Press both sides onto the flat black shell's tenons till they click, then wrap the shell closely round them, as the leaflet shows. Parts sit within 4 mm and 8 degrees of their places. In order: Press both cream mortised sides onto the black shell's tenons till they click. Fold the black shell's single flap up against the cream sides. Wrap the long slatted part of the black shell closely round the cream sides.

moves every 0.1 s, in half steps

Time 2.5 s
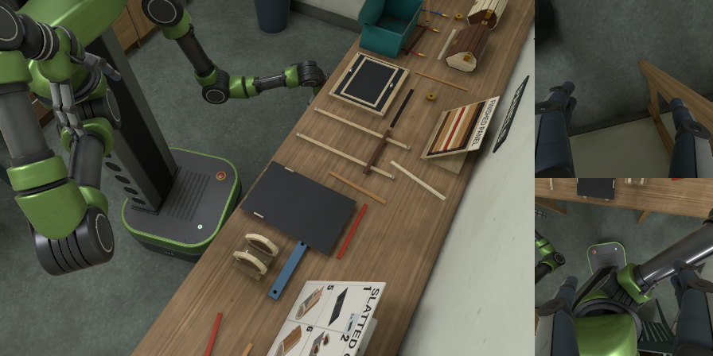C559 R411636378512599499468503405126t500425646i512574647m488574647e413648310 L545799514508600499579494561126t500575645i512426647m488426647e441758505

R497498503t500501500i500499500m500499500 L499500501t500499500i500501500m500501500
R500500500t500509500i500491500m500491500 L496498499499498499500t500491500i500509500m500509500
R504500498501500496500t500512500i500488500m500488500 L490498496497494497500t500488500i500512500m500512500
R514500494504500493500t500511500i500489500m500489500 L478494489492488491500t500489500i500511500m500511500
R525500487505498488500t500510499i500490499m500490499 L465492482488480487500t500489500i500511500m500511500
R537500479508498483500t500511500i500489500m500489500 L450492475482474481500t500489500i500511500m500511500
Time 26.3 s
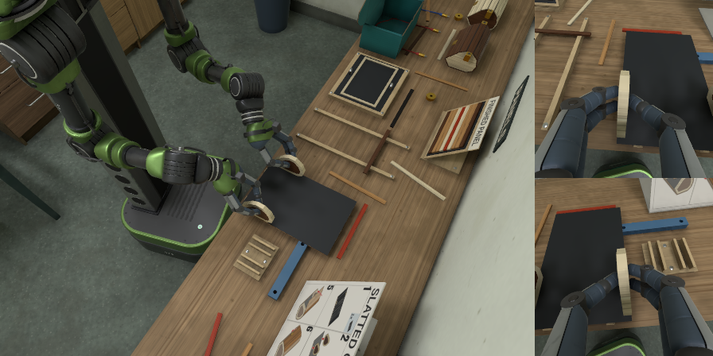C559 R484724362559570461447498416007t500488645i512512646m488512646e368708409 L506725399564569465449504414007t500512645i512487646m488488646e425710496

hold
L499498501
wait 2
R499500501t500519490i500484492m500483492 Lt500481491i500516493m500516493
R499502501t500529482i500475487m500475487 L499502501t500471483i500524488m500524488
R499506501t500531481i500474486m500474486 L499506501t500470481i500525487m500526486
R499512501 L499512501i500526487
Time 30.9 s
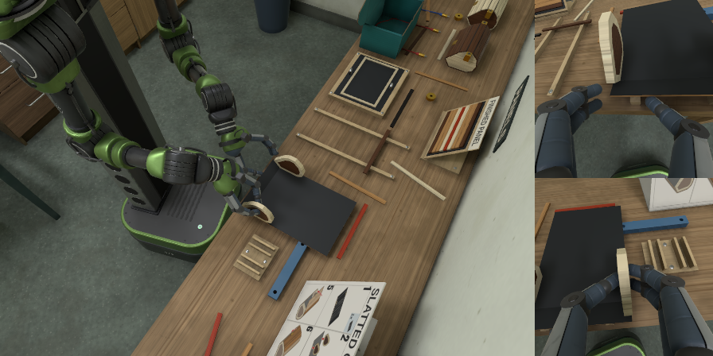C559 R484725362559571461446498416005t500489644i512511646m488512646e368708409 L490734404574562474450525417060t500539645i512462647m488462646e417711507

L516478491
L514482491
hold
hold
hold
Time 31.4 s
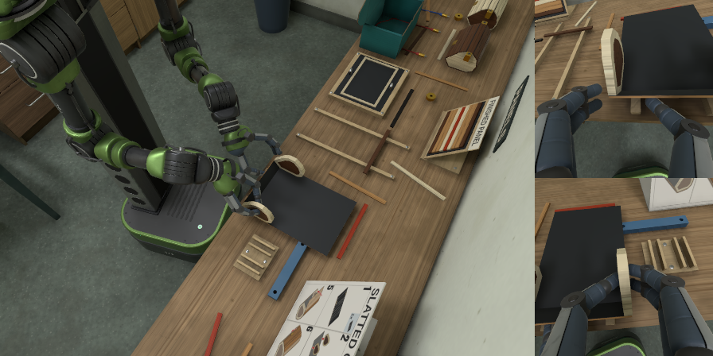C559 R484725362559571461446498416005t500489644i512511646m488512646e368708409 L492732402574562474450525417060t500539645i512462647m488462646e418711505

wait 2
Rt500523487i500480491m500479490 L492494506
Rt500508496i500493497m500493497 L487488512497498503500
Rt500499500i500501500m500501500 L487468518491494510500
R500500500t500498500i500502500m500502500 L498446517484490521500
R505496497t500497500i500503500m500503500 L531432504478486528500
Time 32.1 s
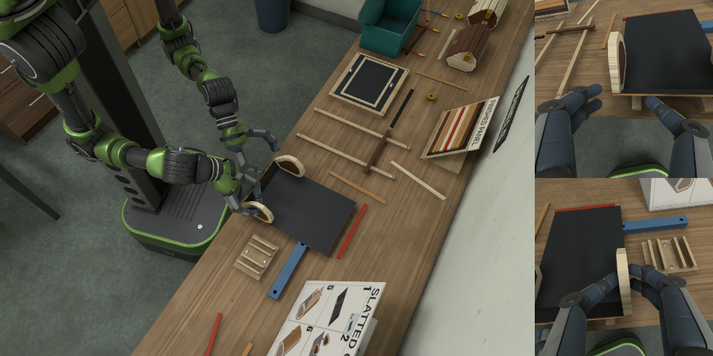C559 R484725362559571461446498416009t500487644i512513646m488513646e368708409 L491728404572564473451520415060t500539645i512462647m488462646e417711506

R512488492503502500500t500497500i500504500m500504500 L567426482475484534500
R525476484506502500500t500486501i500513500m500513500 L598434462472484537500
R538464475510504498500t500479501i500520500m500520500 L618442449471484538500
R555458463521508497500t500479501i500520500m500520500 L623456443470482540500
R568456454531514495500i500514500m500514500 L624466442470482540500
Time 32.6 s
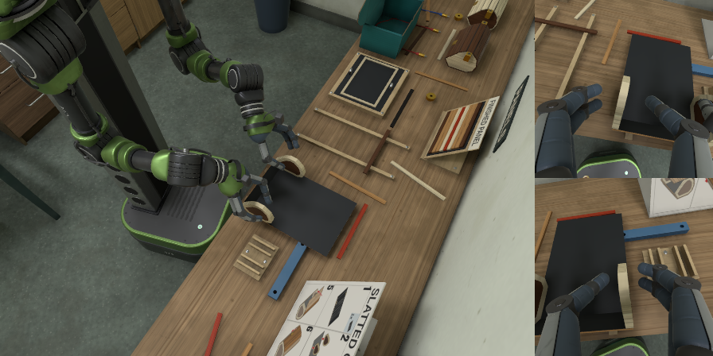C559 R489721359558572463445502417046t500468645i512531646m488531647e376710405 L507717398558575468458494409060t500539645i512462647m488462646e430709492

R573460448541518493500 L619478442470482540500
R575466446545520495500 L617486444470482540500
R573472445548520494500 L613494445470482540500
R573478445548520494500t500499500 L610502446470482540500
R573486445548520494500 L606510447470482540500
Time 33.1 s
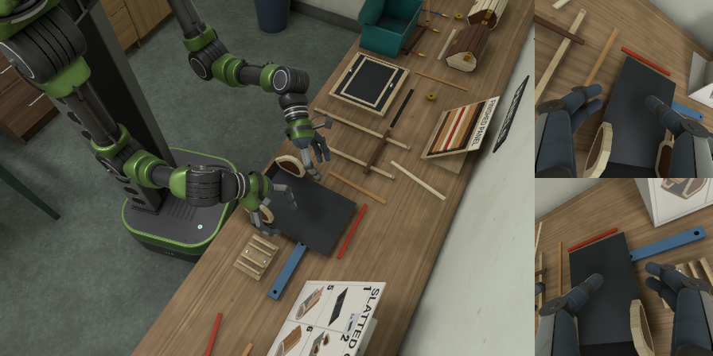C559 R503716349557579478435526428059t500462645i512537646m488537647e394710394 L529715386541581459475467409060t500539645i512462647m488462646e448702479

R573496445548520494500 L602518449470482540500
R573506445548522494500 L601524450470482540500
R575514443549522493500 L596532452468482539500
R575522443549522493500 L585540458472482534500
R575530443546522493500 L572548468476484530500
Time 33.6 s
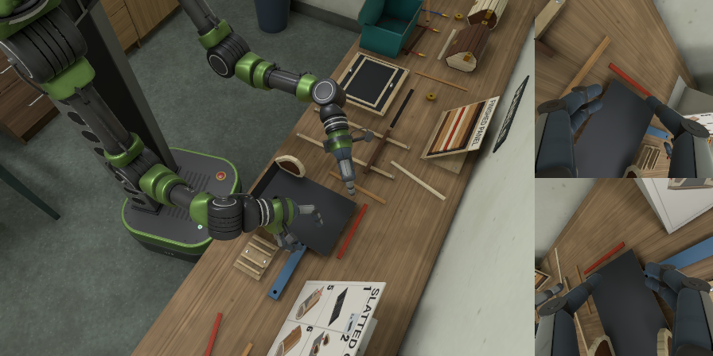C559 R518717339558581496428549450059t500461645i512537646m488537647e408707383 L548720376525581446497445416060t500539645i512462647m488462646e465691471

R568542451541518493500 L551546476483488522500
R559548458534516495500 L532536485488492516500
R542544471525512496500 L517520493
R527534481515508498500
R514520491
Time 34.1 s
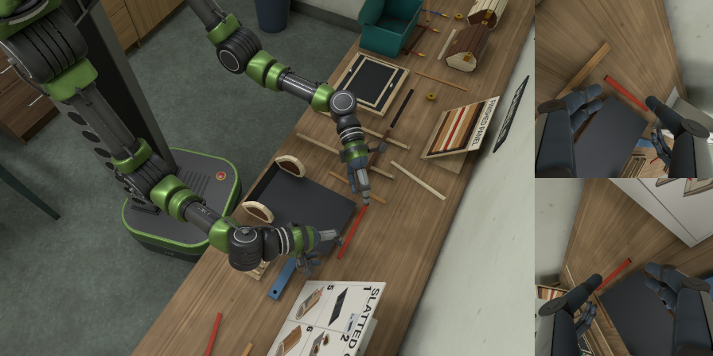C559 R529725331561579508426560470059t500461645i512537646m488537647e415703376 L555727372519579441508439421060t500539645i512462647m488462646e472684468

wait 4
R500498503
hold
hold
hold
R499496504
hold
hold
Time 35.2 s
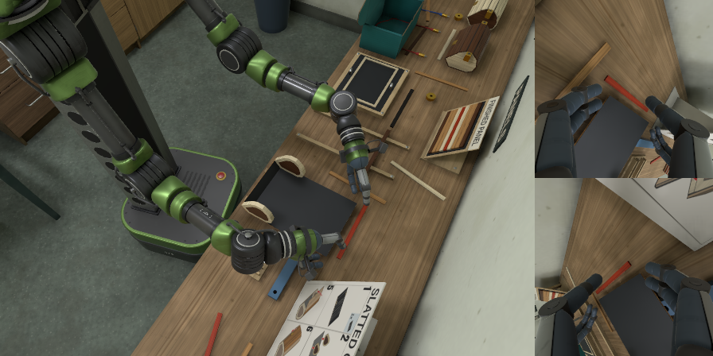C559 R530727330561579509426560471059t500461645i512537646m488537647e416703375 L555727372519579441508439421060t500539645i512462647m488462646e472684468

R500498503
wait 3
R497510500500502500500 L499508499
R496520499 L498520496499502499500
R494530500 L495530493
R497532503 L495532493
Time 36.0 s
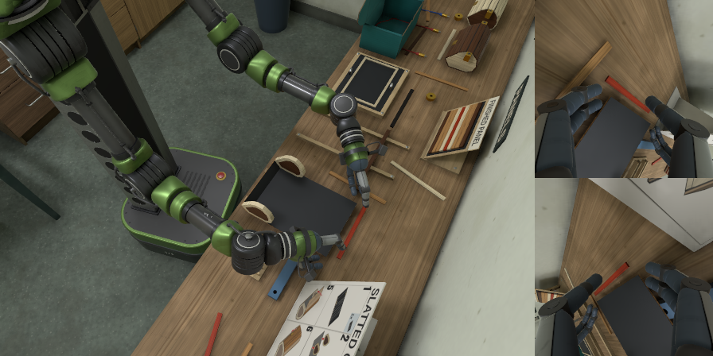C559 R530729330561579508426560471059t500461645i512537646m488537647e416703375 L555729371519578441507439421060t500539645i512462647m488462646e473683467

R500524508 L494524492500500500500
R505516512 L491516492
R508506518 L488506487
R511500521 L485500484
R513498525 L483498480
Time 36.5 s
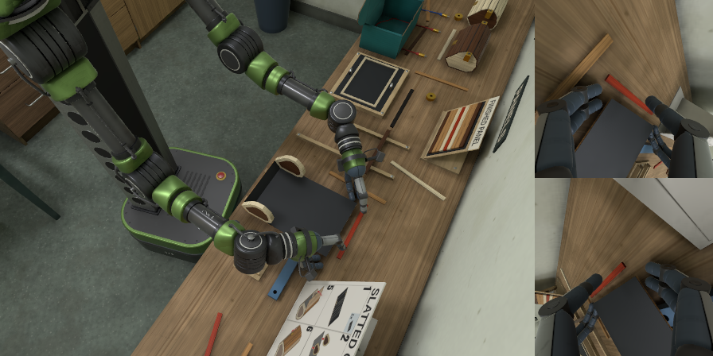C559 R531733332561579508426560472059t500461645i512537646m488537647e416703376 L554733369519578441507439421060t500539645i512462647m488462646e473682465

R514494526 L483496480
R513486522 L489486482
R509474514 L494474489
R503452508 L494452497
R495434509 L488432505
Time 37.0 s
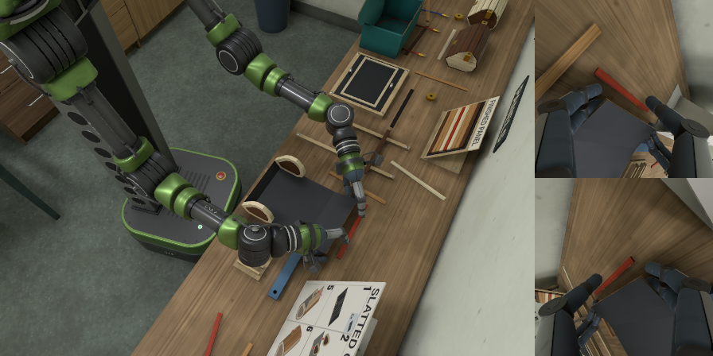C559 R533730335561579508425560472059t500461645i512537646m488538647e416703377 L552730366519578441507439421060t500539645i512462647m488462646e472682464

R481420515501500499500 L477420514
R467418522 L466418523
R452424530503498497500 L455424532496502502500
R442432534504496496500 L444432539493506502500
R436442539507492495500 L437444543492508503500
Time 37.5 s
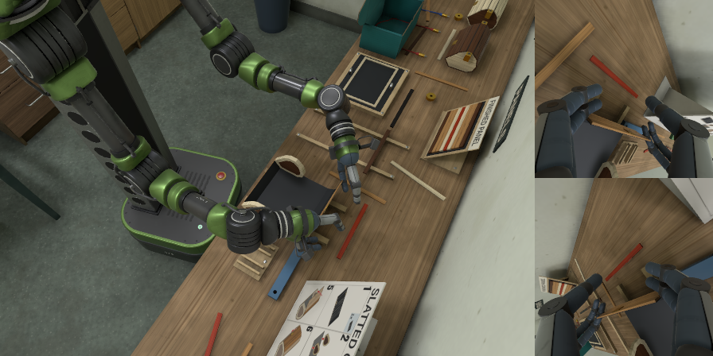C559 R527716339562578510427562472059t500461645i512537646m488538647e413705379 L546716369518578440506438422060t500539645i512462647m488462646e466689469

R430452542508490494500 L432452546490510505500
R428458545508490494500 L429460549490510505500
R426466547508490494500 L428464551490510505500
R428472545508490494500 L429472549490510505500
R429478544508490494500 L431478548490508505500
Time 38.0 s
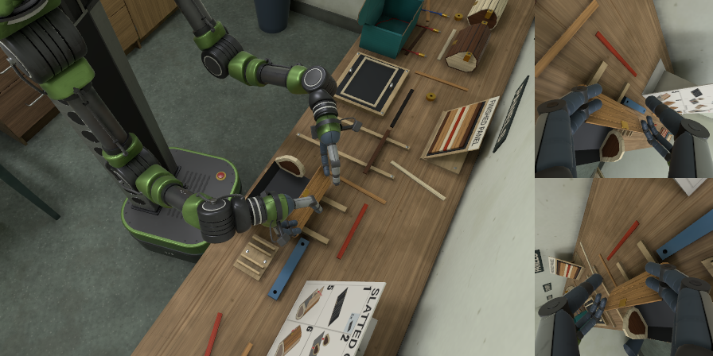C559 R514708347564575517431566471059t500461645i512537646m488538647e404708385 L533708378513574434503433426060t500539645i512462647m488462646e457697477

R433484542507492495500 L433486545493508505500
R438490539507494495500 L439490542493508505500
R449494533 L451494534
R463494523504496498500 L465496525
R485490508 L488492511
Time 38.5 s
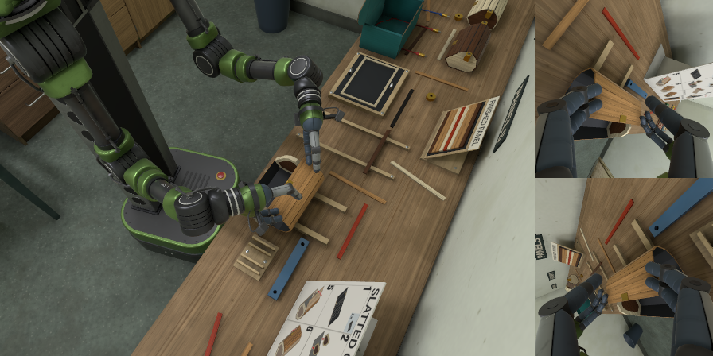C559 R503706354565572522434569471059t500461645i512537646m488538647e396710391 L522706385508572431502430428060t500539645i512462647m488463646e449703483

R507488493 L510490498499502501500
R533496475 L537496482
R553512462 L556510470
R566530457 L569528462
R568546456 L568544459
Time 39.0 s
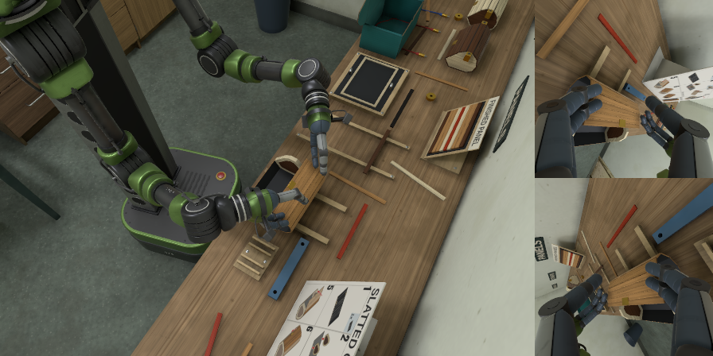C559 R509707349565572524434569471059t500461645i512537646m488538647e401709386 L529707382507572430502430428060t500539645i512462647m488462646e455699480

R560560463 L560560463
R548572470 L548572470
R527580484 L527582481
R510584498 L508584494
R489576512499500499500 L486576506
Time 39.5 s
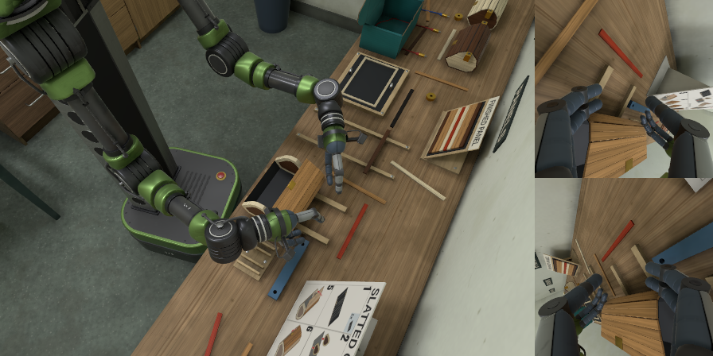C559 R518720344565572524434569471059t500461645i512537646m488538647e406707382 L538720376507571430502430428060t500539645i512462647m488462646e462695476

R474562523 L470562516
R469548526 L466548520
R472534523 L467534519
R478516515 L478514513
R485498511 L485498508
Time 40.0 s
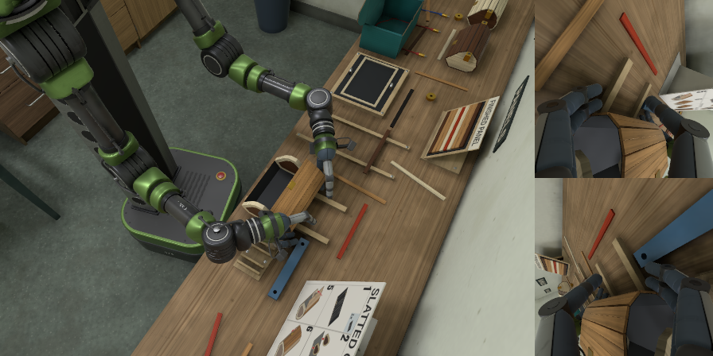C559 R513730347565572524434569470059t500461645i512537646m488538647e401709387 L533730378507571430502430429060t500539645i512462647m488462646e457698479

R488478508 L488478508
R486462509 L486464509
R485450511 L484452512
R480446514 L481446515
R478448515 L477448517
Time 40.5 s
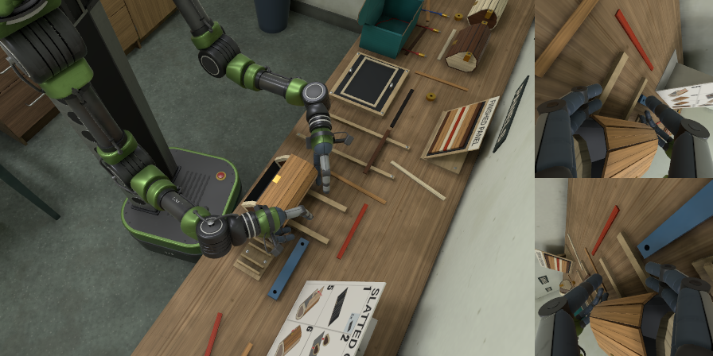C559 R511724349565572524434569470059t500461645i512537646m488538647e399709388 L530724380507571430502430428060t500539645i512462647m488462646e454700480

R474452517 L476452518
R471458520 L471460520
R467464522 L469464520
R467470522 L467470522
R469474520 L467474522
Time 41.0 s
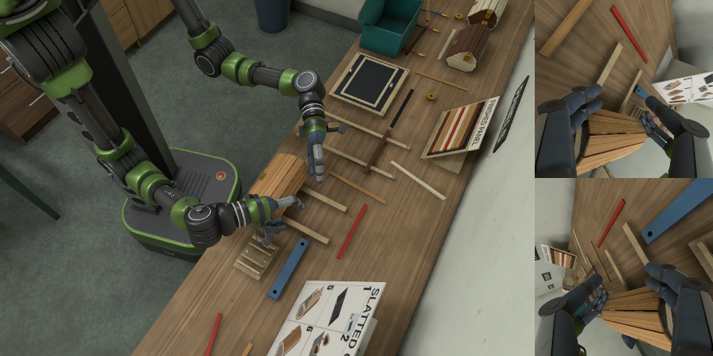C559 R506716352565572523434569470059t500461645i512537646m488538647e396710391 L525716383507572430502430428060t500539645i512462647m488462646e450702483

R473480519 L473480519
R480486514 L480486514
L486490509
hold
hold
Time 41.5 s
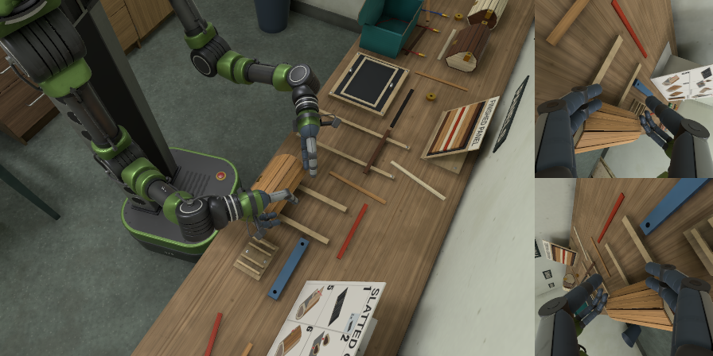C559 R502714354565572524434569470059t500461645i512537646m488538647e394710393 L521714385507571430502430428060t500539645i512462647m488462646e447704485

R497496503
hold
hold
R495492493 L505492507
R492484482 L512484516
R478468464496500499500 L523468537500500494500
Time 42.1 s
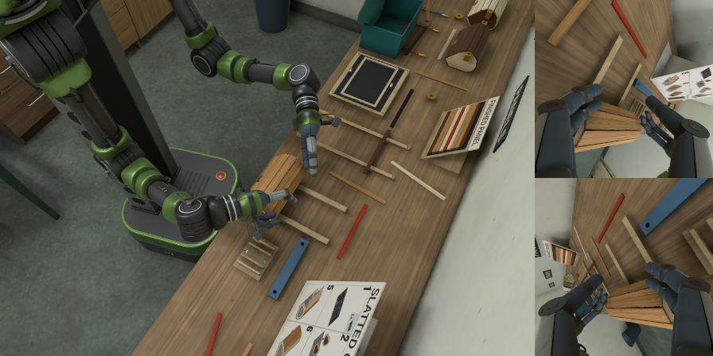C559 R501713354565572524434569470059t500461645i512537646m488538647e394710393 L522713386507571430502430428060t500539645i512462647m488462646e448704485

R459454453490500496500 L526456561501500490500
R431446454478498494500 L512448586503502479500
R405446466467496492500 L490448604505504467500
R391450478461496489500 L474452608508504461500
R393456488461496489500 L468458602509504460500
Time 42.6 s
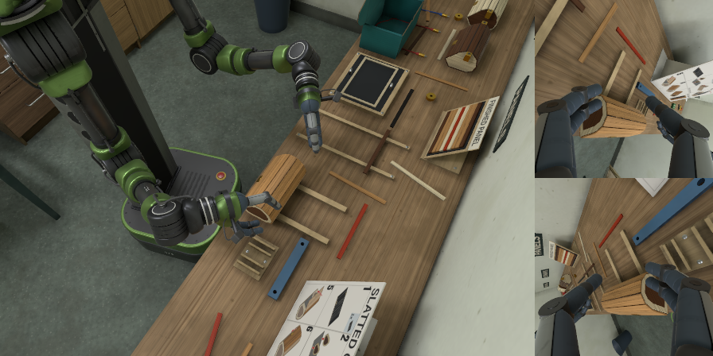C559 R489704346568572515437567460059t500461645i512537646m488538647e392710393 L524705401516571432491432427060t500539645i512462647m488462646e444706491

R414466491470496492500 L472466582507504468500
R440476495477496496500 L479478559504502477500
R466486496 L488486535504502487500
R483494498493498499500
hold
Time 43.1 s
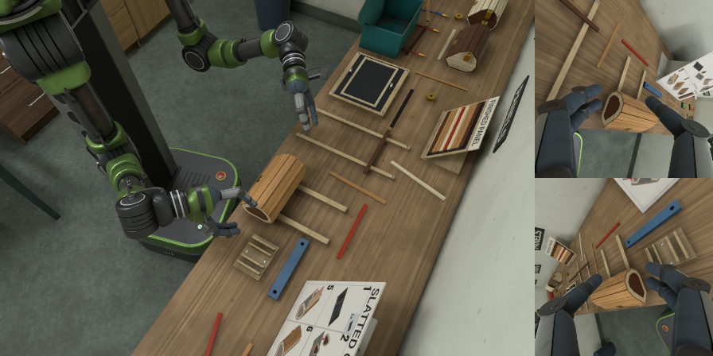C559 R478700344570571505441563449059t500461645i512537646m488538647e388711398 L520700412526570434480437425060t500539645i512462647m488462646e438708496

R496498502 L497498503
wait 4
R499500499
hold
hold
hold
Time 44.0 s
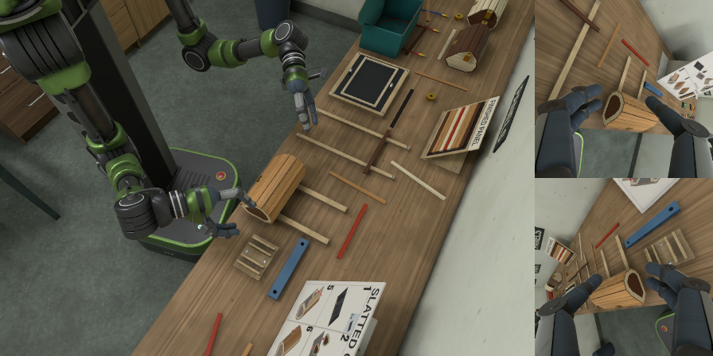C559 R477700344571571505441562449059t500461645i512537646m488538647e388711398 L520700412526570434480437425060t500539645i512462647m488462646e438708496

hold
hold
hold
hold
hold
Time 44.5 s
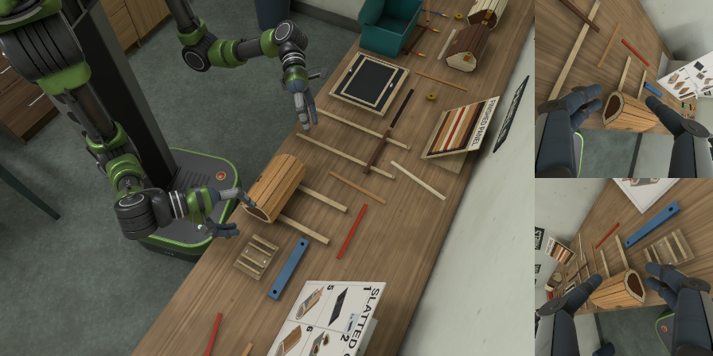C559 R477700344571571505441562449059t500461645i512537646m488538647e388711398 L520700412526570434480437425060t500539645i512462647m488462646e438708496

hold
hold
hold
hold
hold
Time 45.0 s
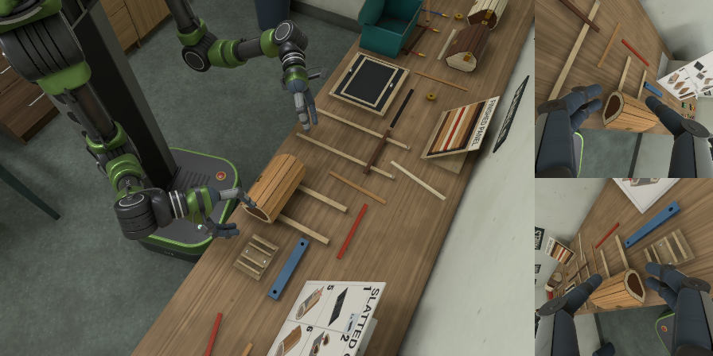C559 R477700344571571505441562449059t500461645i512537646m488538647e388711398 L520700412526570434480437425060t500539645i512462647m488462646e438708496

done
